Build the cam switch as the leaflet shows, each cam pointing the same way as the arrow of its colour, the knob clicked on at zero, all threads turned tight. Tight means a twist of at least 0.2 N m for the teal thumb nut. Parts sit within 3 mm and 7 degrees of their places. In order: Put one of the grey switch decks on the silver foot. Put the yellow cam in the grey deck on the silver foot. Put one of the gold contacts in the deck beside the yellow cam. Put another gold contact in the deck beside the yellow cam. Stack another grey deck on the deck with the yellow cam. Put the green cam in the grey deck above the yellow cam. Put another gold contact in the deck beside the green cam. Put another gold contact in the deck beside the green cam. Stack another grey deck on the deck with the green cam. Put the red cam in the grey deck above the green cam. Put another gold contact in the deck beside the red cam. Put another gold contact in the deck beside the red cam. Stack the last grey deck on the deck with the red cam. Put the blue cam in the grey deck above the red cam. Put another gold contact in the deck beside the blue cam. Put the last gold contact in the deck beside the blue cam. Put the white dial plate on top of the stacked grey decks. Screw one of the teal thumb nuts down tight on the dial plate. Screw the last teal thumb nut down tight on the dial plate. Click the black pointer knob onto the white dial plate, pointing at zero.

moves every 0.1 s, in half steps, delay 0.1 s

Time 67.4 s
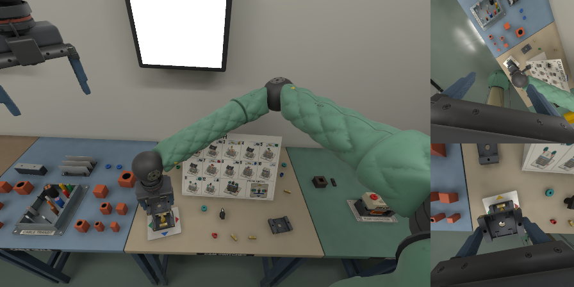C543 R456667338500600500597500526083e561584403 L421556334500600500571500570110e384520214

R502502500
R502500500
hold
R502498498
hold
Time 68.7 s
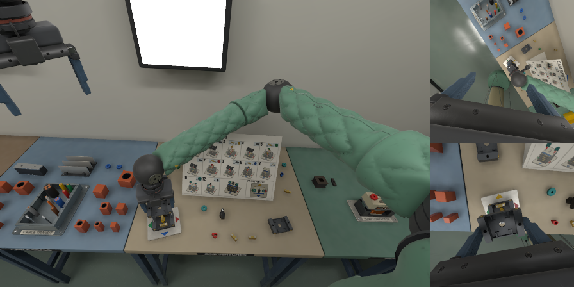C543 R456668338500600500597500526083e561585403 L421556334500600500571500570110e384520214

R502510498
R502512498
R502512500
R502520498
R502530498
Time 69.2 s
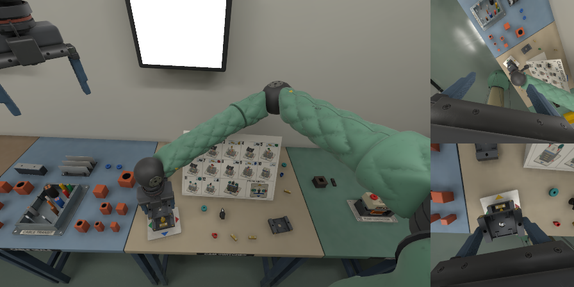C543 R456672338500600500597500526083e561587402 L421556334500600500571500570110e384520214

R502548498
R502560500
R502562500
R502550498
R502534498
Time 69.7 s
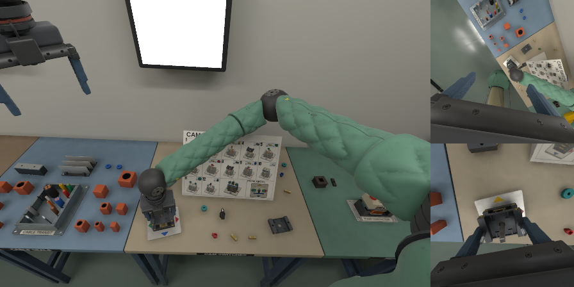C543 R456687338500600500597500526083e560595400 L421556334500600500571500570110e384520214

R502516498
R502506498
hold
hold
R502498498500500500510
R502498498500500500507
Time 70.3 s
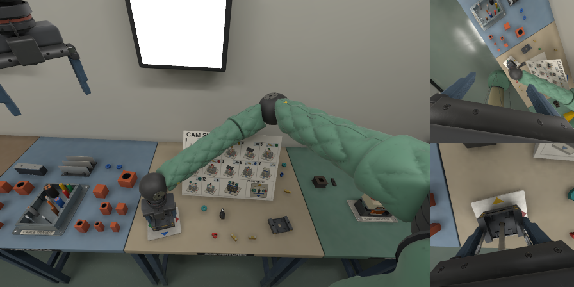C543 R456689338500600500597500526083e560596400 L421556334500600500571500570110e384520214

hold
hold
R502490498 L506502501500498500500
R502480498 L509510508500496500500
R502458500 L512526523500490500494
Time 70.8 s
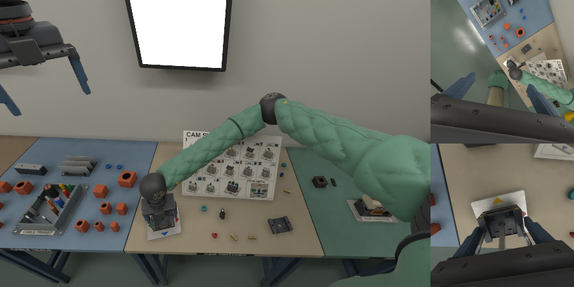C543 R456688338500600500597500526090e560596400 L421557334500600500571500571110e384520215

R502434500 L515544538500482500500
R502420500 L522568553498474500486
R502424500 L528584567498468500500
R507444504e499470506 L530592573498466500493e516538585
R512460511 L532598576500464500500e519538587
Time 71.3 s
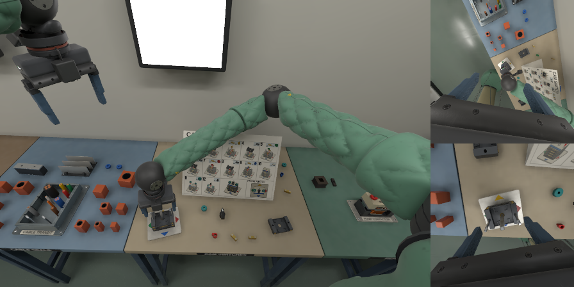C543 R456672338500600500597500526090e562587402 L426573347501600498554501584089e386526230

R526468522 L530594573500464500493
R545460540 L530596573500462500500
R562448557 L530594573500462500493
R574440568 L530596573500464500500
R581434575 L530596573500464500493e537554591
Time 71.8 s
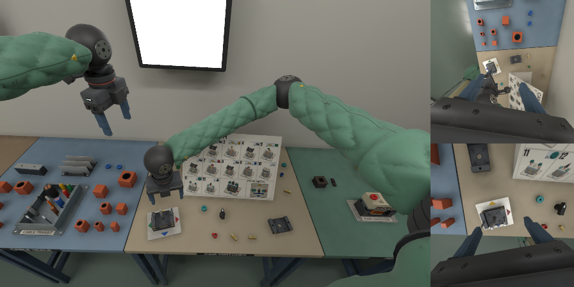C543 R466662348500600500597500526090e578579407 L433599367502600497524502597075e392537250

R582432579 L528596575500464500500
R579432577 L526594573500464500492
R580430579e605456505 L526598573498464500500
R581432577 L524598572498464500493
R579432575 L526596573500464502500
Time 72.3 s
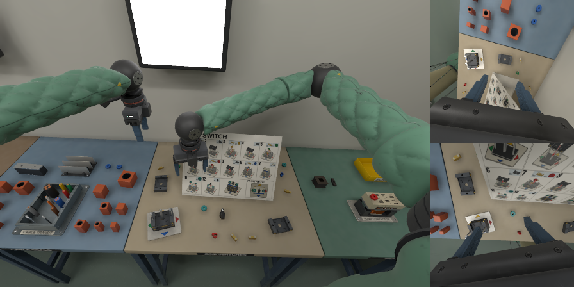C543 R488645370500600500597500526090e609568409 L440625387503600496492505600053e403550271

R574436570 L526596573500462502493
R569442565 L526596573500462502500
R551454549 L526596573500464500493
R533470529 L524594572500464500500
R517482516e509490498 L525600570500464500493
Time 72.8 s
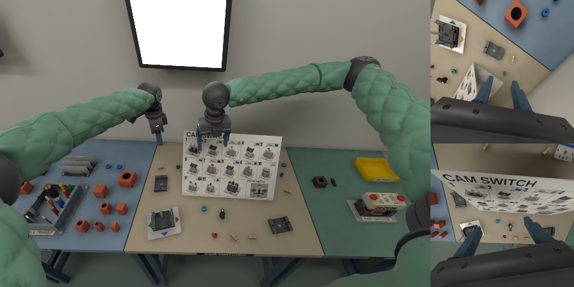C543 R505631386500600500597500526090e630563406 L448651407504600495459506591039e420568290

L526600562500466502500
L533602539500470502497
L538602505500478502500
L536594474500486502500
L531578457e520550502
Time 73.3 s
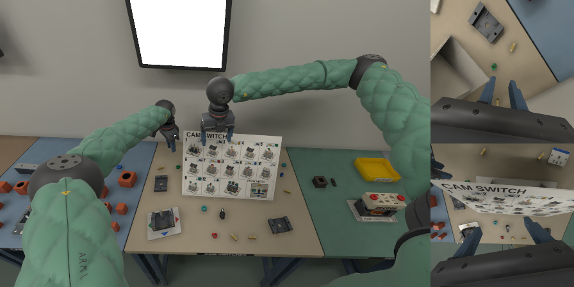C543 R506630388500600500597500526090e630562406 L456678418505600494438508578029e435585299

L520558459e515538499
L511540478
L505522493
L502508498
hold
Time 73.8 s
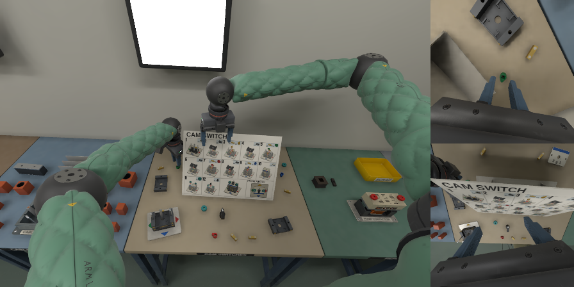C543 R506630388500600500597500526090e630561406 L460691412504600494436507577029e434589298

L501496496
hold
hold
hold
R499496494 L499494494
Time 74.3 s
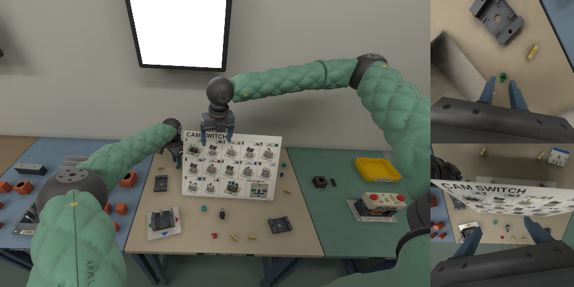C543 R506630388500600500597500526090e630561406 L460691412504600494436507577029e434589297

R497496493 L500492492
R497496493
hold
R501496496
hold
L501498496
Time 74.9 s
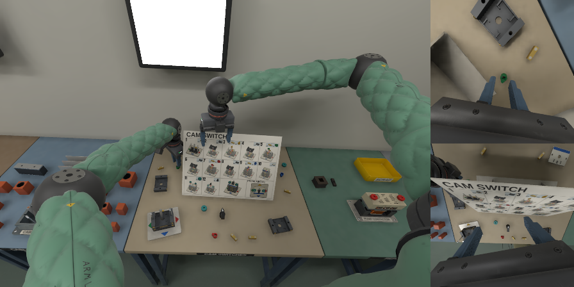C543 R506630387500600500597500526090e630561406 L460690411504600494436507577029e433588297

L500506498502502500500
L500516498502506500500
L500528498500506500500
L500532498500506500500
L500524498
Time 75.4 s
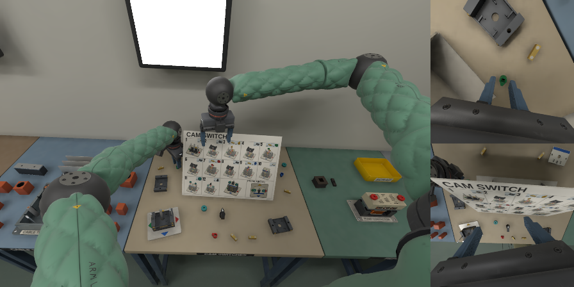C543 R506630387500600500597500526090e630561406 L460696412504600495439507579029e436592298

L499514496
hold
L499498496
L498496498500500500482
hold
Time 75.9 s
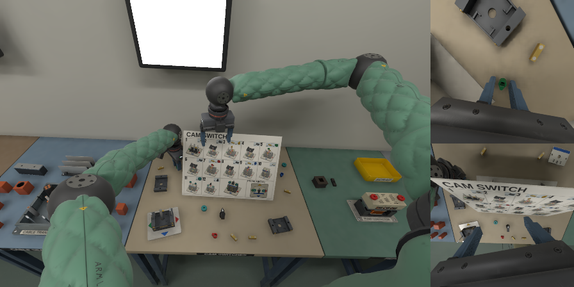C543 R506630387500600500597500526090e630561406 L460699412504600494440507580029e437594298

hold
hold
hold
hold
L501482496
L498468498500496500500
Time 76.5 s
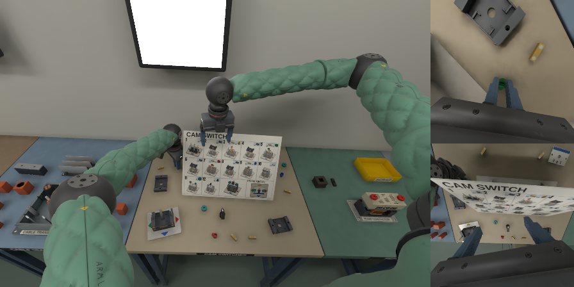C543 R506630387500600500597500526090e630561406 L460698412504600494440507580016e436593298

L489458504500484500500
L482462511500470502500
L467462522499450504500
L457460532499432504500
L451458531499418504500
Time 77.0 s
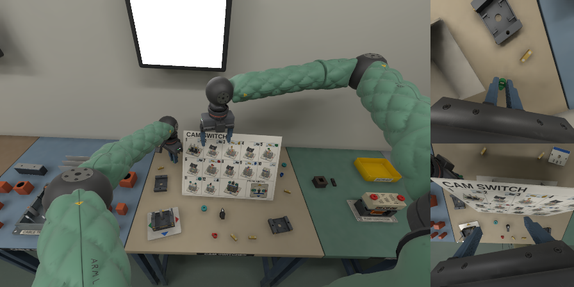C543 R506630387500600500597500526090e630561406 L453689417504600495416506554016e437589300

L453458519499412506500
L466460485499414506500
L483464450499416506500
L497466414499418504500
L510470390500422502500e418460439
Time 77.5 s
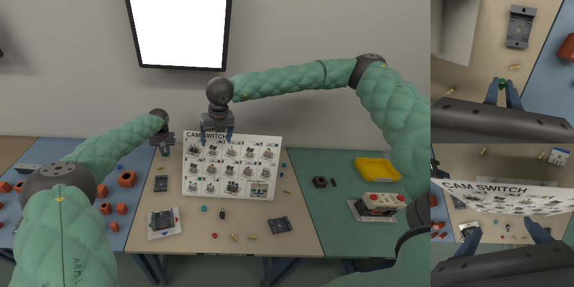C543 R506630387500600500597500526090e630561406 L446680411502600497402502481016e426580293

L516470379500422502500
L521472376498422502500
L523472372498420502500
L522474368498416502500
L520472367498416502500
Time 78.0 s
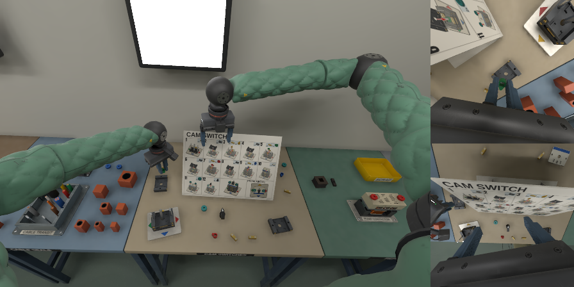C543 R506630387500600500597500526090e630561406 L451673379501600499438500421016e404566272

L519472365500414502500
L518472367500416502500e455468430
L519474373500422500500e462470435
L517478391498432500500
R500496498 L514480411498442500500
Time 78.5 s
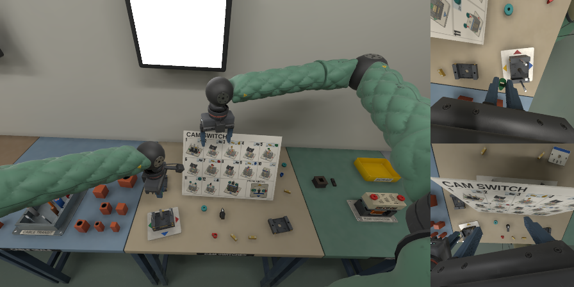C543 R506630387500600500597500526090e630561406 L455666347500600501505501400016e391555253

L510494437498460500500
L506504458500476500500
L502510478500488500500
L502510490
L501506496
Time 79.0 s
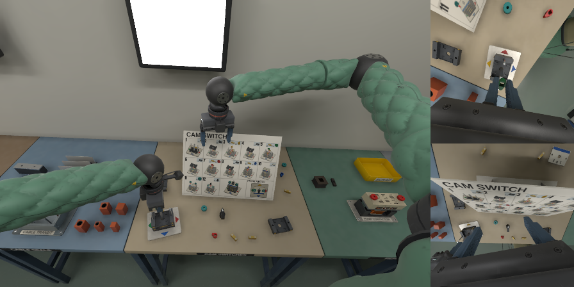C543 R506630387500600500597500526090e630562406 L456668338500600500526500403016e388556247

L500502498
hold
hold
L501498496
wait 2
L502500498
hold
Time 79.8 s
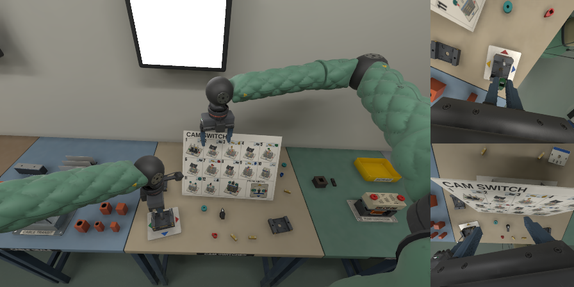C543 R506630387500600500597500526090e630562406 L456668338500600500526500403016e388556247

hold
hold
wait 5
L498504500
L496510501500502500500
L498514502
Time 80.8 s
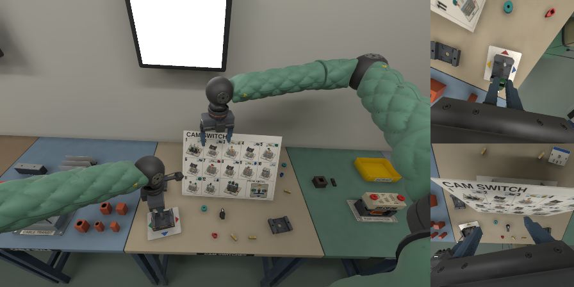C543 R506630387500600500597500526090e630562406 L456670339500600500525500403016e389557248

L498512498
L501512496
L501512496
L501514496
L499518496
